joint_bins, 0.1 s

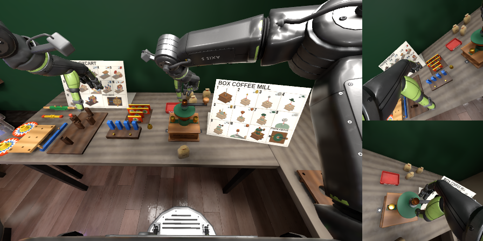R joints 122 5 -113 85 -92 85 -75, 532 -6 259, 0 -1 -100, 86 -51 0, 33, tips 15 22 125, 24 71 126, 6 71 125, -10 40 66, -22 39 60. L joints 99 70 -63 118 82 -95 46, 432 301 327, 0 0 -100, -100 0 0, 96, tips 15 12 123, 21 -106 124, 4 -106 125, -13 -107 122, -28 -104 102. Torso joints 371. Base. Head 0 47. Camera 103 4 560, 69 0 -73, 0 -100 0

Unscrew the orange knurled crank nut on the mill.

128 127 128 128 128 128 129 89 128 128 128 128 128 128 128 128 128 128 128 128 128 128 128 128 128 128 128 128 128 128 255 128 128 128 128 128 128 128 128 128 128 128 128 128 128 128 128 128 128 128 128 128
